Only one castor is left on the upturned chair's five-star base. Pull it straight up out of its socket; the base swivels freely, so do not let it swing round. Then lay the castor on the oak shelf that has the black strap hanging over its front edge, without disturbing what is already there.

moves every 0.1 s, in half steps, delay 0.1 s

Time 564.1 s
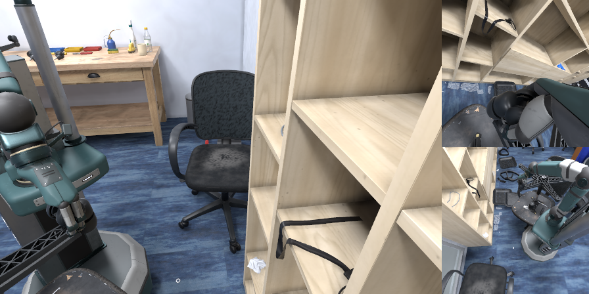C532 R417602344485599503575514435039t515521623i521577624m504573623e346514419

hold
Rm500491499
hold
hold
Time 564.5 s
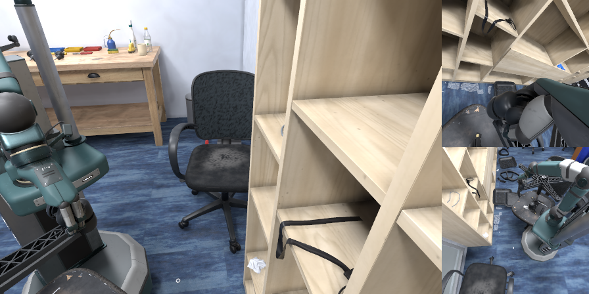C532 R417602344485599503575514435038t515521623i521576624m504571624e346514419

hold
R500488500
R500474500
R500458500
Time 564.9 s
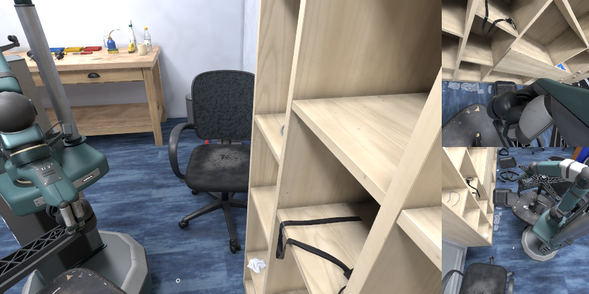C532 R417601344484599504575514436038t516521624i521577625m504571624e345514419

R500440500t502531491i499476495
R500432502
R502454500
R502464498
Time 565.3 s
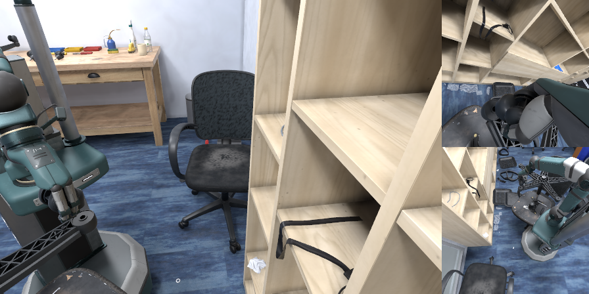C532 R418589343485599503575514435038t515521624i521577625m504571624e343514421

R498474502
R500486500
R500496500t504530491
hold
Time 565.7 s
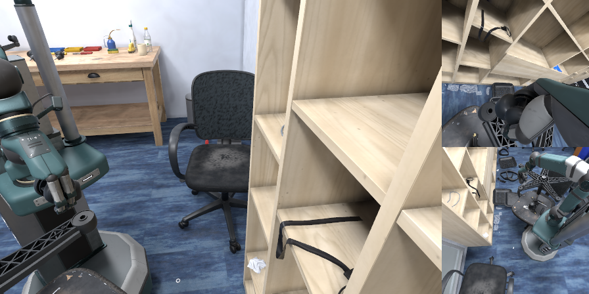C532 R417586344485599503575514435038t515521624i521577625m504571624e342514422

hold
hold
hold
hold
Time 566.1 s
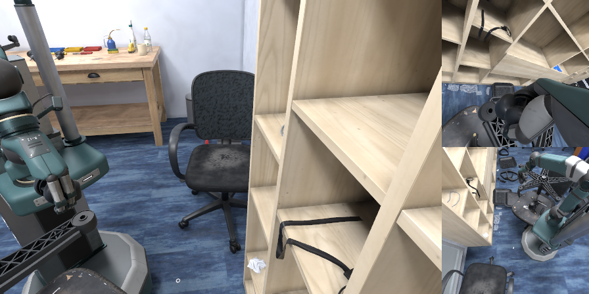C532 R417586344485599503575514435038t515521624i521577625m504571624e342514422

hold
hold
R522498499500506494500
R546498497501512486500
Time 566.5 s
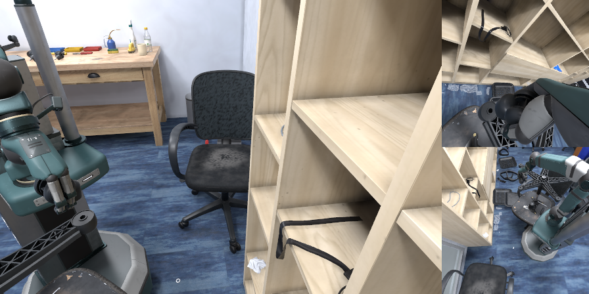C532 R419586344486599504574513434038t515521624i521577625m504571624e343514421

R570496494501516478500
R584496495504520474500
R588498495506522472500
R590502496506522470500
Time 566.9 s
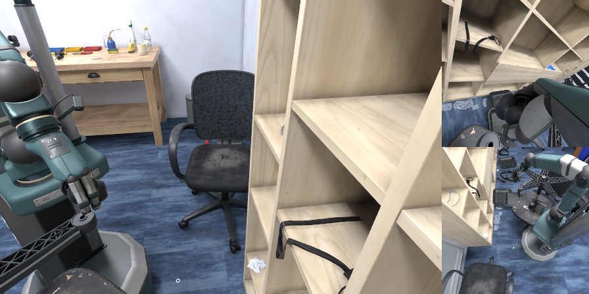C532 R436585342504600507566503425038t515521624i521577625m504571624e348514416

R588506495508520468500
R586508495508520468500
R586512497510520469500
R584516497512520469500
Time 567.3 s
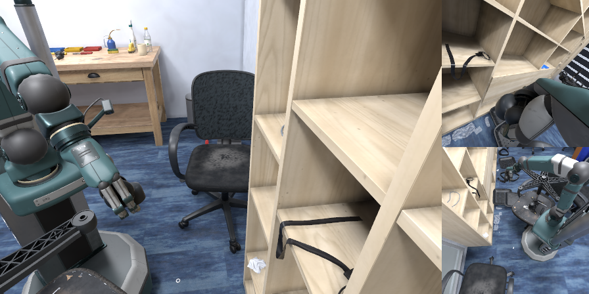C532 R455587341527596511553494416038t515521624i521577625m504571624e356514410

R584520495512518471500
R582522495514518471500
R582522495514518469500
R580522497514516469500
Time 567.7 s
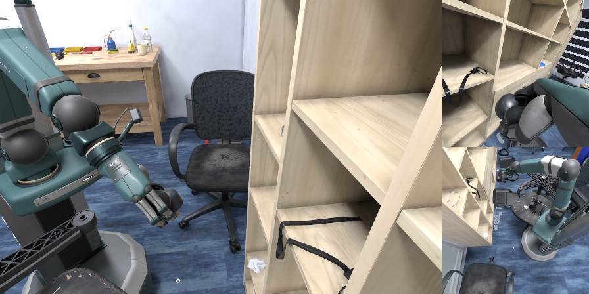C532 R474591340548586515540493409038t515521624i521577625m504571624e367517403

R580522497516516469500
R578524495518516469500
R578524495518514469500
R578524495518514469500
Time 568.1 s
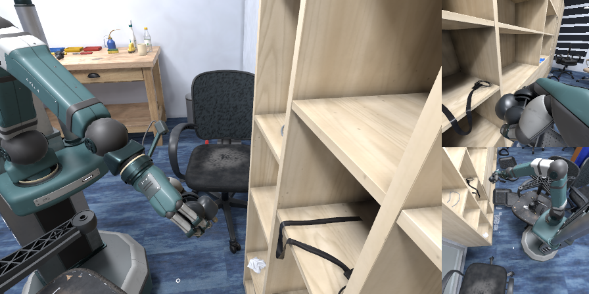C532 R492596339568572518528497404038t515521624i521577625m504571624e379522397

R578522495518512471500
R579524493520512471500
R577524493520512469500
R574524495520510471500
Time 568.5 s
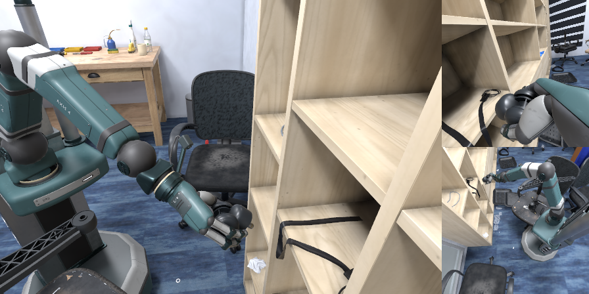C532 R509600337582553520520506402038t515521624i521577625m504571624e392530392

R558518496515508477500
R538510496511506485500
R516504497
R504502498
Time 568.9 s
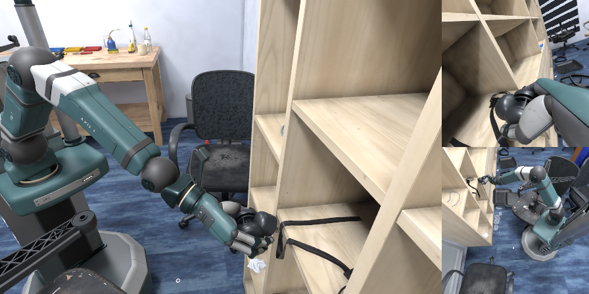C532 R519603337589541521517512402038t515521624i521577625m504571624e399536389

R500498498500500498500
hold
hold
hold
